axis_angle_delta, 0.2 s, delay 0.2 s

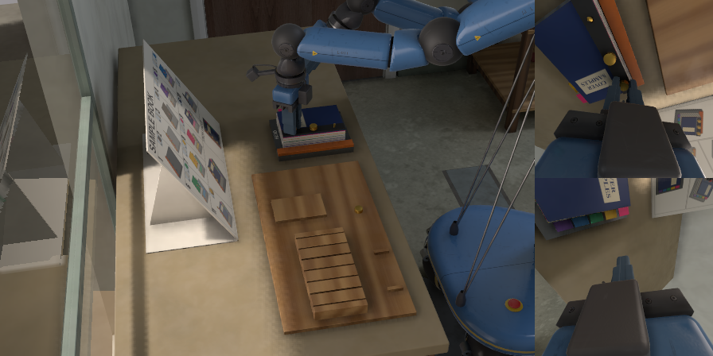R 603 -168 109, 64 6 -76, 77 0 64, 0. L 665 9 75, 0 0 -100, 56 83 0, 17. Base. Camera 877 1413 1109, -8 -76 -64, -99 14 -5

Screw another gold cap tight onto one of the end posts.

left position: -0.1 0.0 -0.2; rotation: 0.00 0.00 -1.00 18.7; gripper: 0.0
base: 0.0 0.0 0.0
